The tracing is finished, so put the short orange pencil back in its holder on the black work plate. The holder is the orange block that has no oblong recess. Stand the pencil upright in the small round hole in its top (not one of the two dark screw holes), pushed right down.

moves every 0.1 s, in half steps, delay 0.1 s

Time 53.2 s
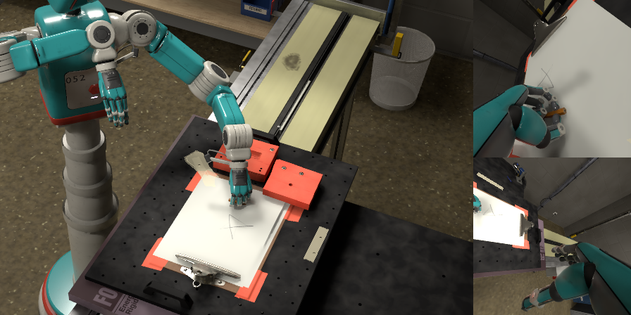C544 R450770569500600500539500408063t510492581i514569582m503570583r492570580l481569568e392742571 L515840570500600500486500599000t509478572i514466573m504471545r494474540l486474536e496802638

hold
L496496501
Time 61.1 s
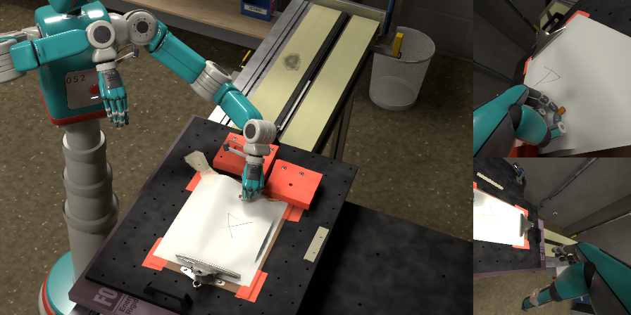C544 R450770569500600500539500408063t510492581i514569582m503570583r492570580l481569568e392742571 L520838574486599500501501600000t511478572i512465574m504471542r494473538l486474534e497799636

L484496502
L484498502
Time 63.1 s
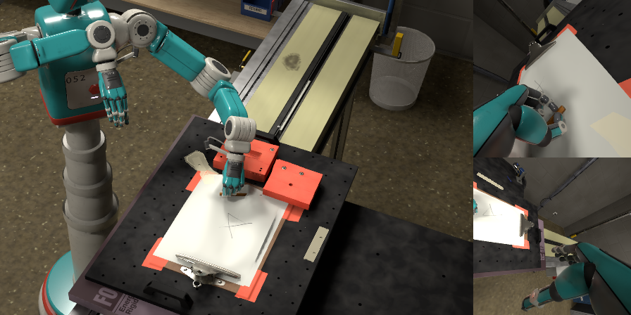C544 R450770569500600500539500408063t510492581i514569582m503570583r492570580l481569568e392742571 L508836574486599500501501600000t512478573i512465573m504470541r494472537l486473534e497802642

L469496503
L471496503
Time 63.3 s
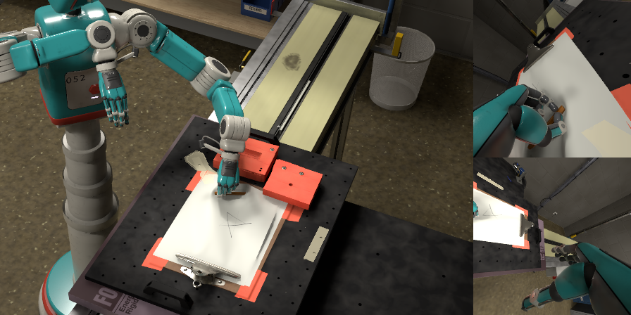C544 R450770569500600500539500408063t510492581i514569582m503570583r492570580l481569568e392742571 L505836574486599500501501600000t512478573i512465573m504470541r494472537l486473534e496802643

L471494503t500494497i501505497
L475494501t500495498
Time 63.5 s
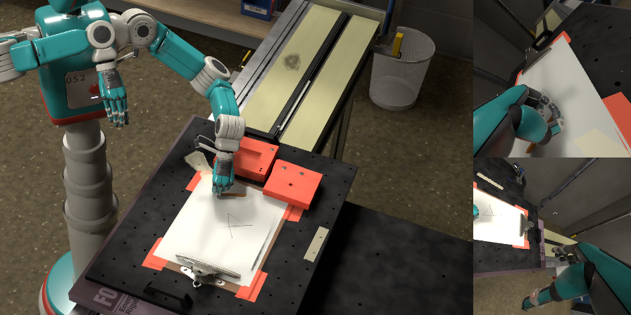C544 R450770569500600500539500408063t510492581i514569582m503570583r492570580l481569568e392742571 L502836574486599500501501600000t512475571i513468571m504470541r494472537l486473534e496803644

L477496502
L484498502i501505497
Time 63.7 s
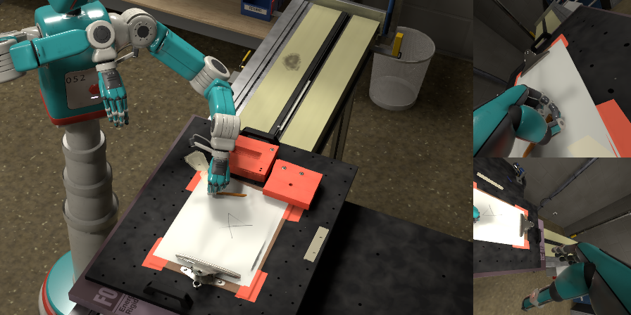C544 R450770569500600500539500408063t510492581i514569582m503570583r492570580l481569568e392742571 L499835574486599500501501600000t512474571i513468572m504470541r494472537l486473534e496803645

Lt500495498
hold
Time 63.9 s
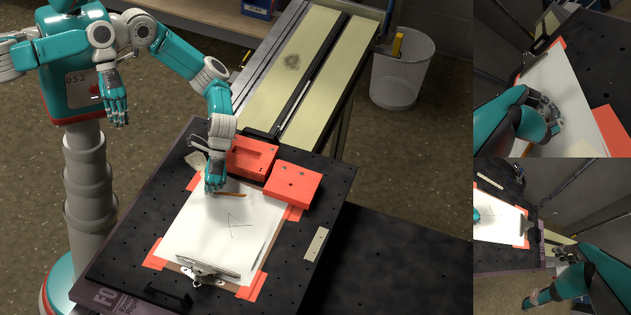C544 R450770569500600500539500408063t510492581i514569582m503570583r492570580l481569568e392742571 L498835574486599500501501600000t512474571i513468572m504470541r494472537l486473534e496803645

hold
L499496503500498500500t500497498i501503498m500500501r500500501l500500501
L499496503500494500500t499502500i499495500m500502503r500500502
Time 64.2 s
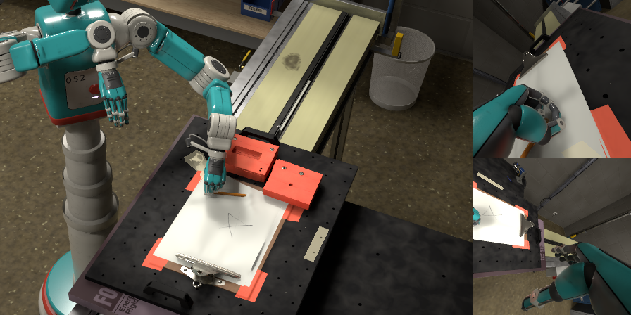C544 R450770569500600500539500408063t510492581i514569582m503570583r492570580l481569568e392742571 L498835574486599500501501600000t512474571i513468572m504470541r494472537l486473534e496803645

L501494502500494500500t499508501i498489501m500500504r500501505l500501503
L505494502500496500500t499509501i497487501m500501505l500501505
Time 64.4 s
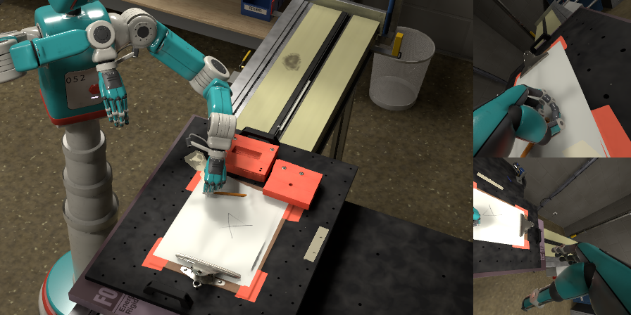C544 R450770569500600500539500408063t510492581i514569582m503570583r492570580l481569568e392742571 L498835574486599499499500600000t512475571i514467572m504471542r494472538l486473534e496803645

L511494502500494500500i498491501m500500504r500501502
L516494502500494500500m500500504r500501503l500501503
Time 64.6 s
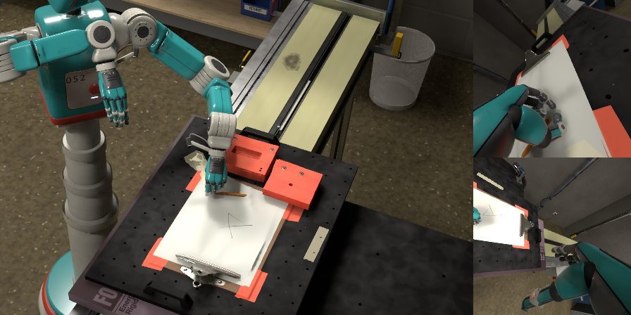C544 R450770569500600500539500408063t510492581i514569582m503570583r492570580l481569568e392742571 L499834574486599499497500600005t511480572i512459573m504471545r494473541l486474537e496803645

L520496501500494500500
L522500502502494499500
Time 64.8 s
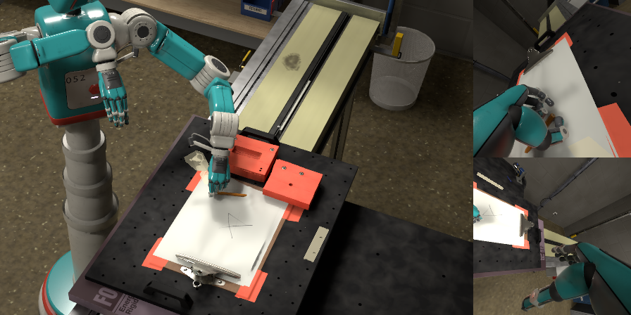C544 R450770569500600500539500408063t510492581i514569582m503570583r492570580l481569568e392742571 L501834574486599499495500600010t511483572i511455573m504472548r494473542l486474539e496803645

L520504503499494498500
L516506502499498498500
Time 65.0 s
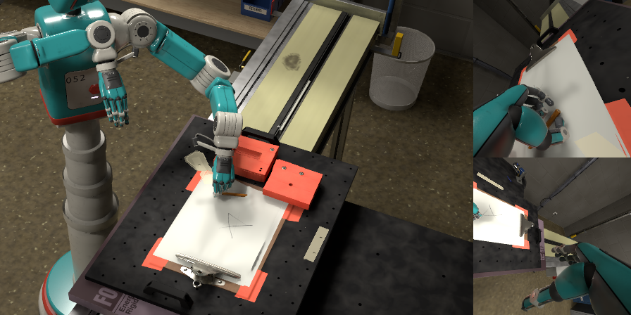C544 R450770569500600500539500408063t510492581i514569582m503570583r492570580l481569568e392742571 L503834574486599499493500600011t511484572i511455573m504471549r494474544l486475540e497802645

L511508502
L505508502
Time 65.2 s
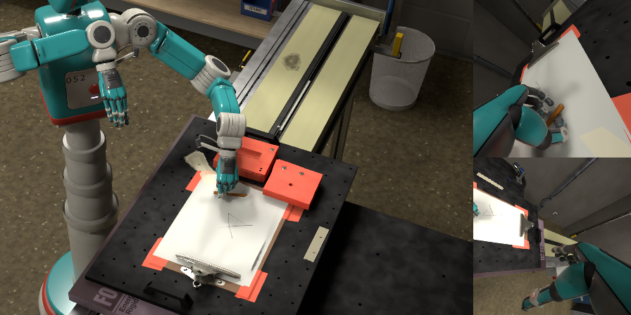C544 R450770569500600500539500408063t510492581i514569582m503570583r492570580l481569568e392742571 L505835574486599498492500600011t511484572i511455573m504471549r494474544l486475540e497802645

L501506502
L496504501
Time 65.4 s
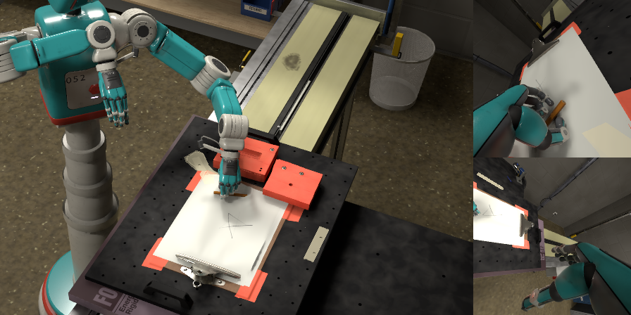C544 R450770569500600500539500408063t510492581i514569582m503570583r492570580l481569568e392742571 L506836574486599499492500600011t511484572i511455573m504471549r494474544l486475540e496802644

L496502501
hold
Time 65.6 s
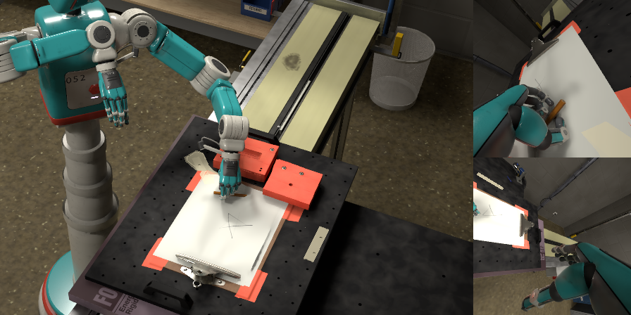C544 R450770569500600500539500408063t510492581i514569582m503570583r492570580l481569568e392742571 L507837574486599499492500600011t511484572i511455573m504471549r494474544l486475540e496803644

hold
hold
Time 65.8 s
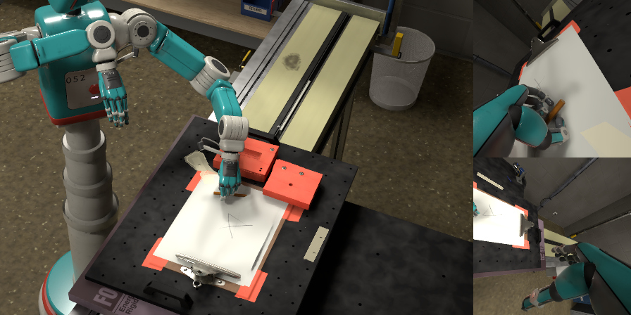C544 R450770569500600500539500408063t510492581i514569582m503570583r492570580l481569568e392742571 L506837574486599499492500600011t511484572i511455573m504471549r494474544l486475540e496803644

L496500501500500496500
L496504501501500491500
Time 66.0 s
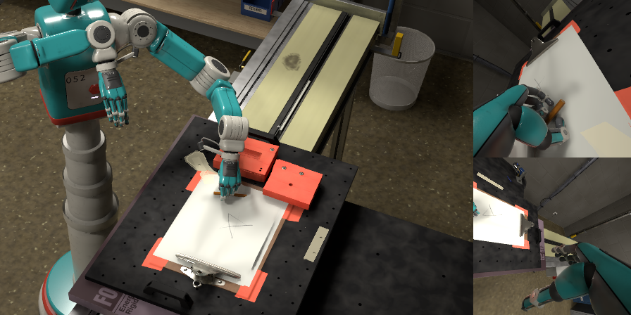C544 R450770569500600500539500408063t510492581i514569582m503570583r492570580l481569568e392742571 L507837574487599499492500600011t511484572i511455573m504471549r494474544l486475540e496803644

L496508501502500489500
L496508501501500487500
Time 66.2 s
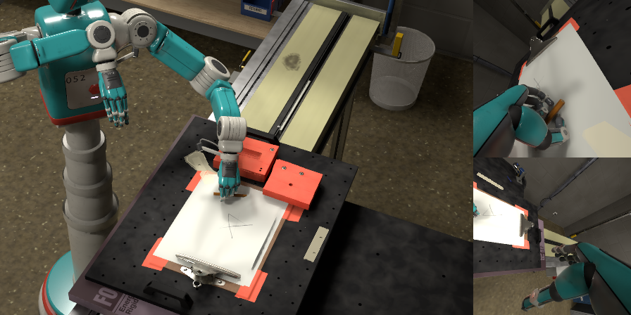C544 R450770569500600500539500408063t510492581i514569582m503570583r492570580l481569568e392742571 L507838574490600499492500600011t511484572i511455573m504471549r494474544l486475540e496803644

L494506502501498487500
L494506502500498489500
